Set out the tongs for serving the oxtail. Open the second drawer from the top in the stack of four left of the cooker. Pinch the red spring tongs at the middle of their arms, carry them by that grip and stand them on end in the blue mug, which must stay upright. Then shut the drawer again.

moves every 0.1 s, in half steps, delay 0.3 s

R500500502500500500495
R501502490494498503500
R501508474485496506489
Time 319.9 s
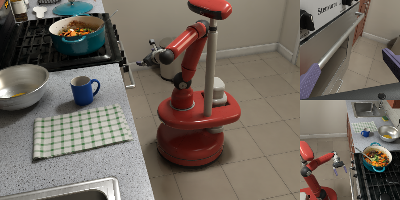C534 R483706659451537579573468560110e564677682

R502512460477494511500
R502514447471492513493
R504516441465490514500
R504516439463492512493
R504516439465492512500
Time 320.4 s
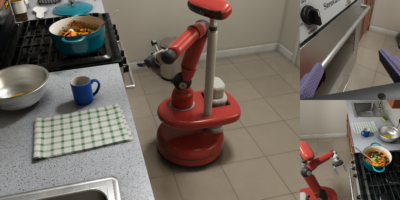C534 R483708652446543572572480566093e564677682

R504518439465492512492
R506516439463494510500e506502497
R505514437463494508493e506502495
R503514437462494506500
R505514437462494506493
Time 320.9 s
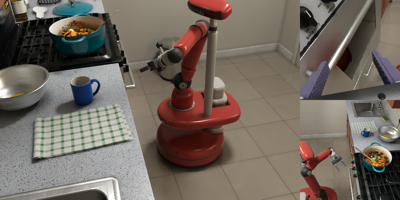C534 R485713635435557551567512573077e564677682

R505516437460496504500
R505514437460496504493
R503514437462496502500
R505512437462496500492
R505512437462496498500
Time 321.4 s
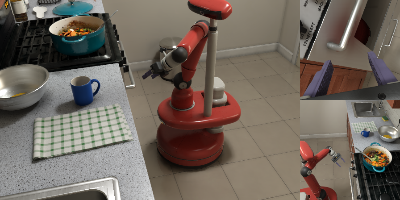C534 R487717616430568522563544565056e565678682

R505512437462496498493
R503512437462498498500
R503512437461498496493e497500494
R503512437461496494500e495500492
R503512437463496492500e491498493
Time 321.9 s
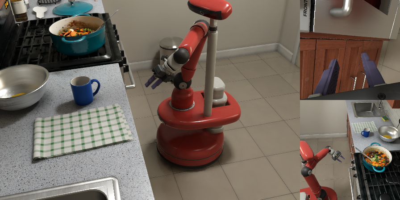C534 R488721598430572495562563547041e563677681

R503508453473498493500e478494498
R502502480488498497500e465490510
R500500498496498500500e458490517
Re455490515
Re457492511
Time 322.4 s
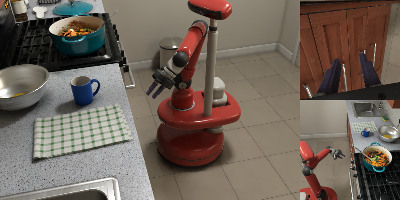C534 R489723584434571475564570530034e558676681

Re461494508
Re466496506
Re470496505
hold
Re478498502
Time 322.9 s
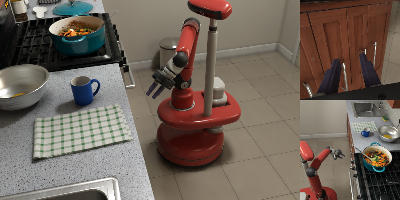C534 R489724584434571474564571530034e550674684

hold
Re480500500
hold
R501500488494500497497
R500506460479498494500
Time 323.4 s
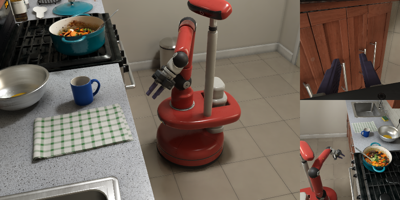C534 R489724585434571474564571530034e544674685

R500512430469498491500
R499516412469498489500
R494520402475498493500e431510439
R487522397488498497500
R483522395
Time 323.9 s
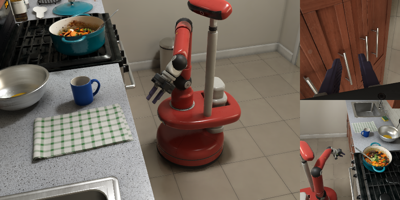C534 R489726571439569461568571518031e535674680

R473520402
R473518414
R470516429
R472512441
R475508452
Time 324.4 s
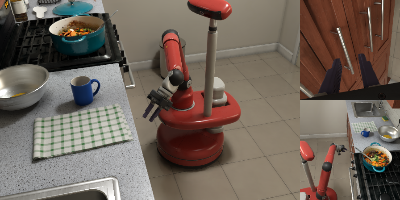C534 R485732546440568457569570515031e519680660

R482504468
R493500487
hold
hold
hold
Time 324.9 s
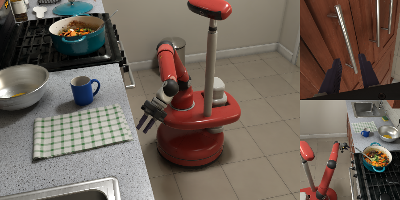C534 R478735532440568457569571515031e512689645

hold
hold
R500496504
hold
R502496504
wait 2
R487514489
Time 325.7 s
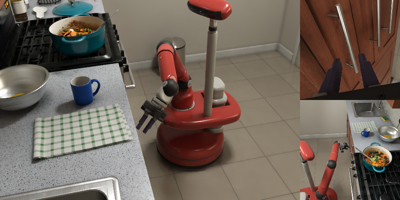C534 R478735532440567457569571514031e512689645

R471532477
R463542472
R463538472498500500500
R467534475
R474530481
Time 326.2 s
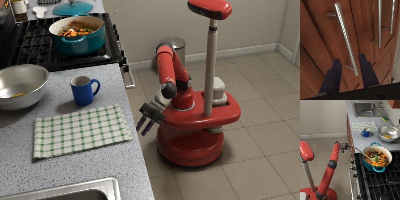C534 R474740529440568457569571515031e509693641

R480522486
R485516490
R491506495
hold
hold
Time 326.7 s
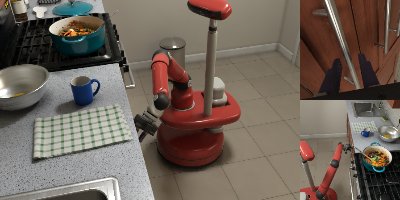C534 R466748523440567456569571514031e505699635

R502498502500500500470
hold
hold
hold
hold
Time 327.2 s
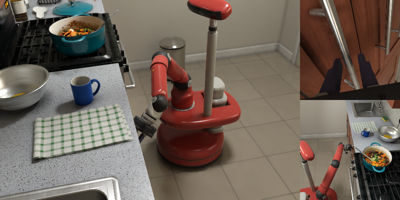C534 R466749522440567456569571514014e505699635

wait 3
R521500506
R541498510
R568498515
R587500519
R601500521
R605500523e533482509
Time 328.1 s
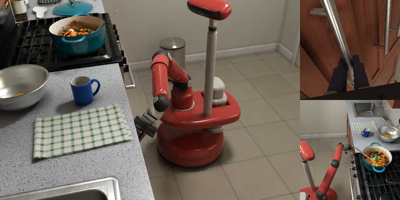C534 R469749523440567456569571514012e508697636

R609500523e533484507
R611500522e537486504
R613500522e538490502
R613500522
R613500522
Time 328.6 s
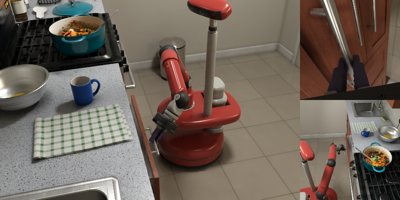C534 R493749528440567456569571514012e516692639

R611500522
R611500522
R611500522
R611500522
R607500521
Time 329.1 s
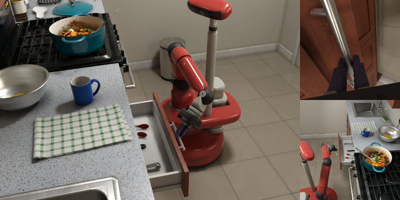C534 R521749534440567457569571514012e527689639

R599500520
R588500517
R576498516e524512483
R566498513
R553498510
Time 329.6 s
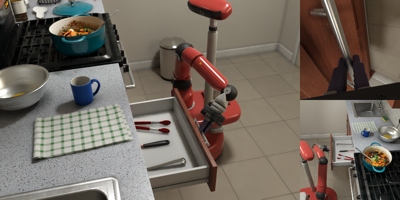C534 R548749539439567457569571514012e537690637

R543498509498498498500
R525498505
hold
hold
R502500500500500498518
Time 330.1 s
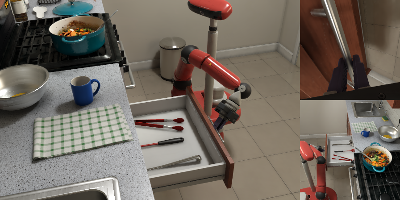C534 R564749543440567456569571514012e544693634

hold
hold
hold
R500494504
R514478515
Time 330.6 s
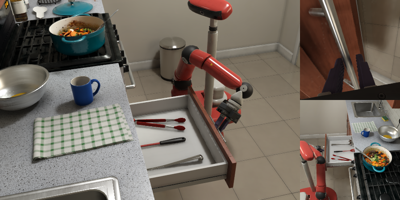C534 R565749542440567456569571514030e544693633

R527456525502496500500
R519436528508488499500
R499426524518482496504
R482424518523478493500
R471430515525474493500
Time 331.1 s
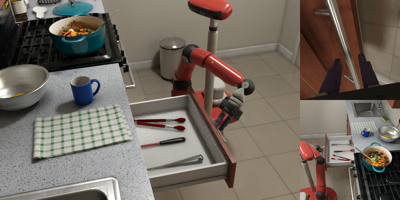C534 R569743546442568456569570517030e545690638

R461438514524474495500
R453446515524474495506
R442458518525474493500
R430468522525474493505
R418482523526474495500e454494521
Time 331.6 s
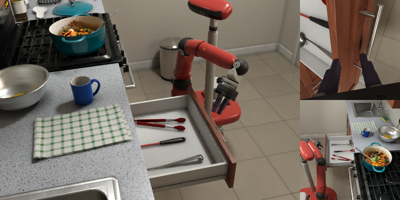C534 R562724550454580460565560546040e537685646

R408492524526474495506e450496521
R400502525526474495500e452496523
R398508527524474495505e456498521
R398510527524476495500
R398510527523476493505
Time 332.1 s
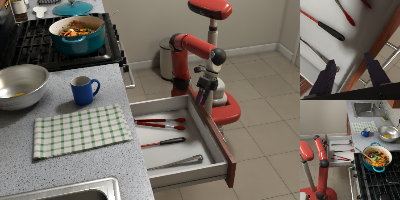C534 R544719555467589470554544571051e528682651

R398510527523476493500
R398514527524476495505
R410522524522476496500
R424530520522476496500
R447542516520480498500
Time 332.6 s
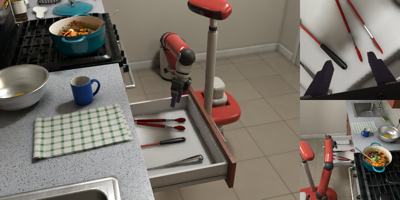C534 R516721562477596484537524590061e516683656

R469552511516484498500
R487550507514486499500
R493542507510490499500
R496524504506494499500
hold
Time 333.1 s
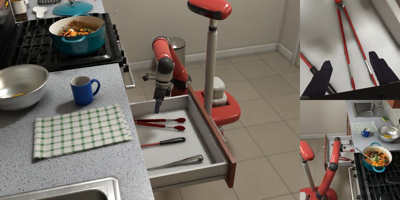C534 R497733567483599500517503598066e505688653

hold
R502498502
R500502502498500500497
R498520500
R494540501e484508498
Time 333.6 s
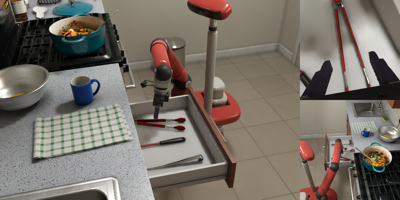C534 R497737567483599503513499599066e504689652

R492550501500500500497
R492548501498500500496
R494540501
R494534501
R496526500
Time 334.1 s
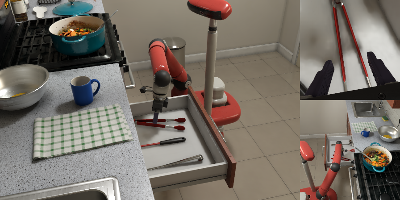C534 R495748567483599502513500599059e501690653

R498518502
R498508502
hold
hold
R500498502500498500460
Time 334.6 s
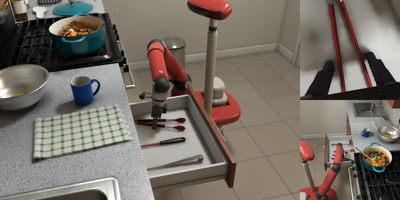C534 R494754567483599502513500599059e500690653

R502498502500498500460
R502498502500500500460
R502498500500500500490
R500498500500500500490
R500498502500500500491
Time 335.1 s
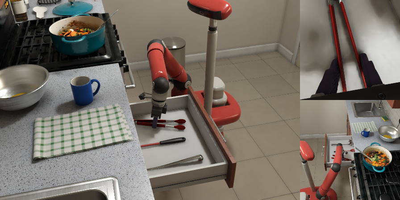C534 R494755567483599502513500599022e500690653

R500498504498500500490
R500498502498500502494
R500498502500500502494
R502498500500500500494
hold
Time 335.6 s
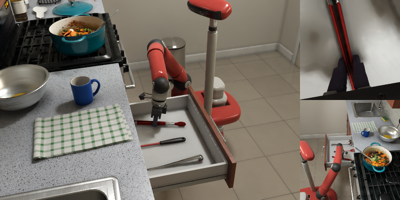C534 R493755567483599501513501599012e500690653

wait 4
R502492502
R502480502e496486496
R500462502e496468496
R500452502e498460496
R502454502e500462496
